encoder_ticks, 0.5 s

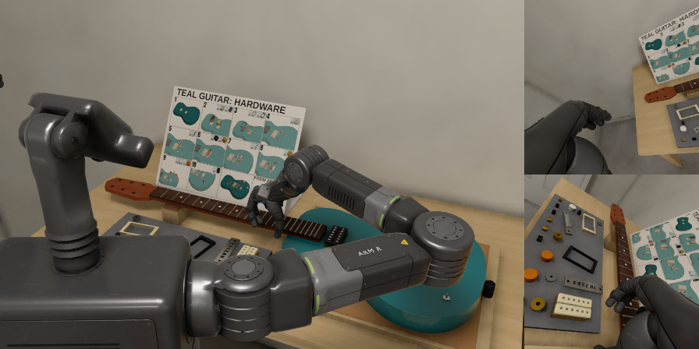R joints 92 74 -81 119 91 -58 2, 441 -253 106, 0 0 -100, 73 69 0, 52, tips 15 14 125, 24 80 125, 6 81 125, -10 40 66, -21 39 60. L joints 137 51 -67 95 95 -115 46, 389 269 460, 1 -1 -100, -100 0 -1, 96, tips 15 12 123, 21 -106 124, 4 -106 125, -13 -107 122, -28 -104 102. Torso joints 232. Base. Camera -529 -263 817, 86 2 -51, 1 -100 -2
3090,2892,1132,3400,3079,1383,2066,52,15,14,125,24,80,125,6,81,125,-10,40,66,-21,39,60,3601,2630,1285,3131,3132,739,2571,96,15,12,123,21,-106,124,4,-106,125,-13,-107,122,-28,-104,102,232,0,0,2048

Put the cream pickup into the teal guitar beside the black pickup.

3072,2811,1119,3350,3200,1380,1818,52,15,13,125,24,81,125,6,81,125,-10,40,67,-21,39,60,3603,2629,1285,3130,3132,738,2571,96,15,12,123,21,-106,124,4,-106,125,-13,-107,122,-28,-104,102,232,0,0,2048
